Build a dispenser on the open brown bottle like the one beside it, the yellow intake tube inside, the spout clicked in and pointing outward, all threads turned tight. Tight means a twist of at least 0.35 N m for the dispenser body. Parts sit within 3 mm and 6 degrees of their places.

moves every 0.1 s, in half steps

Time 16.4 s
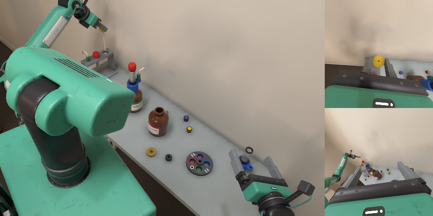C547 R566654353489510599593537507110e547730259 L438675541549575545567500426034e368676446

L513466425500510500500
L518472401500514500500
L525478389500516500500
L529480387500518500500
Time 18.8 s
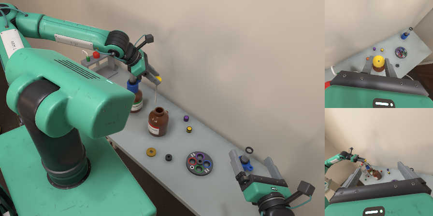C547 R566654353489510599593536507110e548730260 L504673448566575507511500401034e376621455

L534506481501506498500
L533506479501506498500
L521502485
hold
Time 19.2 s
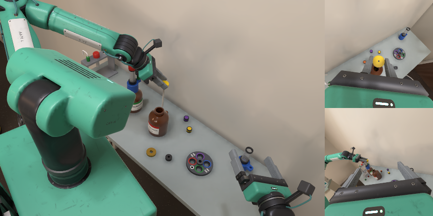C547 R566654353489510599593537507110e548730260 L510675445566575505507501400034e385609456

hold
hold
hold
hold
hold
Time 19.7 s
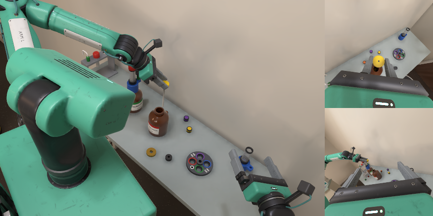C547 R566654353489510599593537507110e548730260 L510675445566575505507501400034e385609456

L492510494
L484524491
L480548490
L482570491
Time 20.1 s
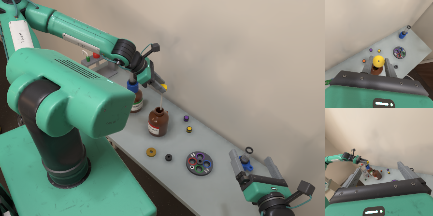C547 R566654353489510599593536507110e548730260 L508680444566575505507501400034e384614457

L488586493
L494590495
L498586496499502502500
L500576497
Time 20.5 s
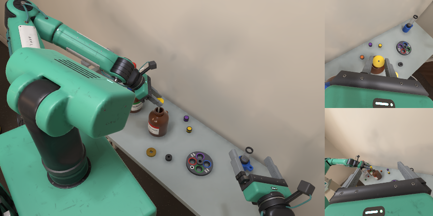C547 R566654353489510599593537507110e548730260 L507699443566575505507500400034e387621461

L500556497
L498536496
L498524496
L498518499
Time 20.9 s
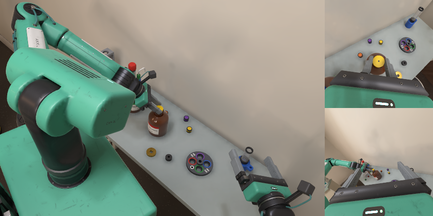C547 R566654353489510599593536507110e548730260 L507709443566575505507500400034e391626463

L500510497
hold
hold
hold
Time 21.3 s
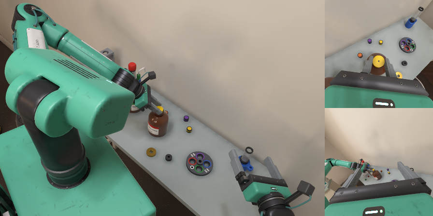C547 R565654353489510599593536507110e547730260 L507709443567574505507500400034e390626463

L497510498499500502512
hold
hold
L498510499
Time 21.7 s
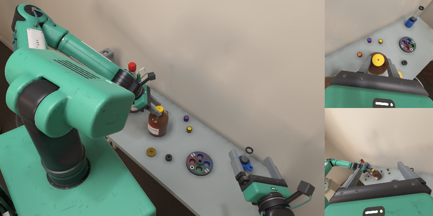C547 R566655353489510599593537507110e547730260 L507711443567574504507500400046e390627463

L500498500
L492484497
R497498498 L482470497
R488496509500498497500 L474450498501498498500
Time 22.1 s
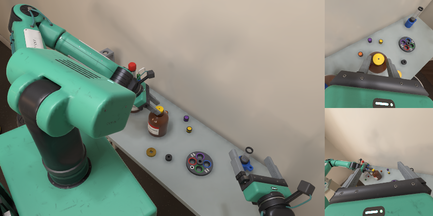C547 R565654353489510599593536507110e548730260 L505707443566575504507500400046e388626462

R476492522498496493500 L468436496502498494500e413560466
R458488544496494489500 L482440491503502482500e404612462
R440488560493490485500 L497450488502504467500e421648452
R429492572493488482500 L516458485502504454500e444638451
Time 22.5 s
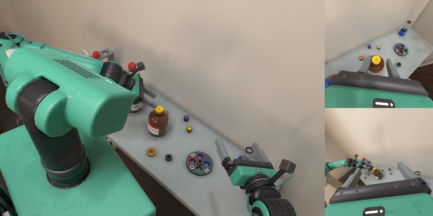C547 R556652364484515598595528511110e552727267 L502695441578562504506500400046e369648453

R425496571491488481500 L533464479504504448500e468618459
R430500558493490482500 L542476474504506458500e499584482
R440502545493492485500 L546484472501506471500
R446504540494494488500 L550490472501506478500
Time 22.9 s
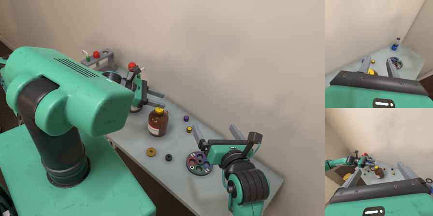C547 R542653377480522595597517516110e557723281 L511691437592538502502500400046e368669448

R442508542493492485500 L557498470e559612494
R436512543493492485500 L567506467500506500500e581616498
R431516543492492484500 L575512463500508507500e602600506
R424520543490492483500 L585518459500510517500
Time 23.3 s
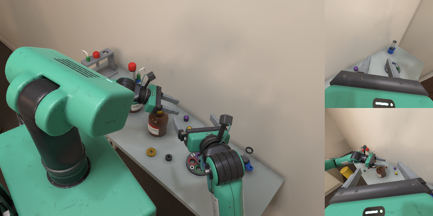C547 R528656387478530593598507521110e557721292 L526693430592539497497500400046e384691448

R426522540492492484500e486492557 L591524458501510526500
R444518528494494488500 L593524454502512531500
R465512514496496492500 L592524453504516535503
R485504504 L590522452504520538500
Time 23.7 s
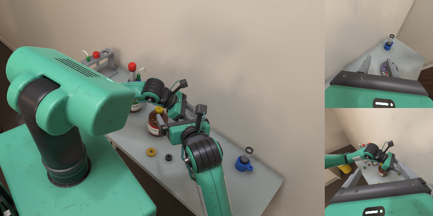C547 R517660393477536590597500524110e555719302 L546699420580560489486500401049e416702451

L588520451506522542500
L586518451510526544500
R499498494 L586516451512528544500
L584516453516530546500
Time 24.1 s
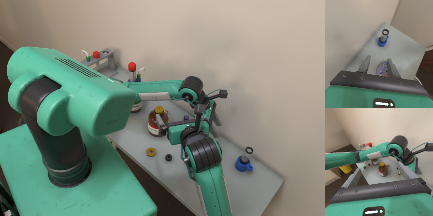C547 R517660393477536590597500524110e555719302 L565703410553583481467500406049e452697451

L583514455518532546500
L583512455521534545500
L579510457525536543500
L576508461529534541500
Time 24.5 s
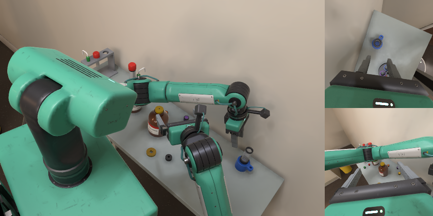C547 R517660393477536590597500524110e555719302 L582706401518598487443500418049e485682441

L567506467528530536500
L549502477521524525500
L528500489514514515500
L510500497506506505500
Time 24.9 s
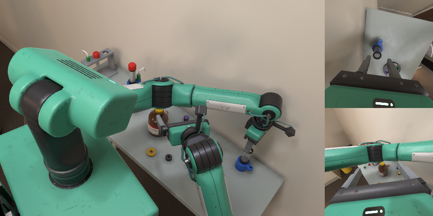C547 R517660392477536590597500524110e555719302 L592707397499600500431499427049e504669427

hold
hold
hold
L498498499500500500500
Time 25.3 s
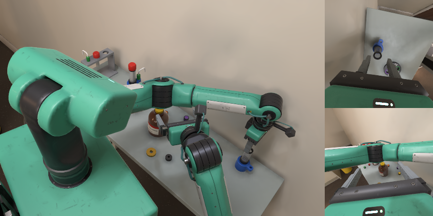C547 R517660393477536590597500524110e555719302 L592707397500600500431500427049e505669426

hold
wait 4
R496498499 L497500500
hold
hold
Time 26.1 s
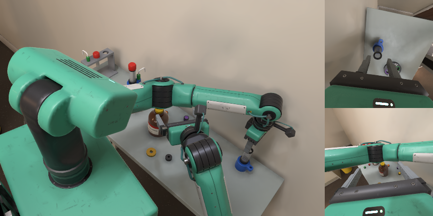C547 R517660393477536590597500524110e555719302 L592707397500600500431500427049e505669426

hold
L499512502
L500530503
L501554506500500503500
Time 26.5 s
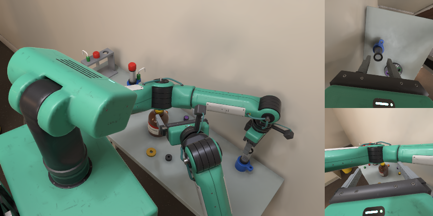C547 R517660393477536590597500524110e555719302 L592712398500600500431500427049e504670426

L499568504
L499574502e496536485
L497564500e495536486
L497548498
